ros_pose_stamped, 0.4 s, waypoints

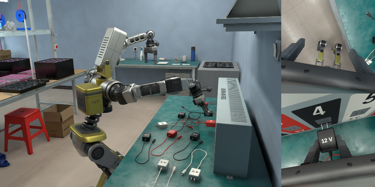R 536 -420 68, 31 -39 -87, -79 -62 0, 39. L 497 123 331, 0 0 -100, 0 -100 0, 110. Base. Camera -607 -1383 605, 53 80 -27, 83 -56 -3
right_pose: {position: {x: 0.5364, y: -0.4199, z: 0.0679}, orientation: {x: 0.870, y: -0.421, z: 0.231, w: 0.113}}
right_gripper: {position: 0.0391}
left_pose: {position: {x: 0.4969, y: 0.1232, z: 0.3312}, orientation: {x: 1.000, y: 0.000, z: 0.001, w: 0.000}}
left_gripper: {position: 0.1100}
base: {forward: 0.0000, left: 0.0000, turn_left: 0.000}

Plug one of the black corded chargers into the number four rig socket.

right_pose: {position: {x: 0.5469, y: -0.4322, z: 0.0686}, orientation: {x: 0.870, y: -0.421, z: 0.232, w: 0.113}}
right_gripper: {position: 0.0291}
left_pose: {position: {x: 0.4970, y: 0.1232, z: 0.3312}, orientation: {x: 1.000, y: 0.000, z: 0.000, w: 0.000}}
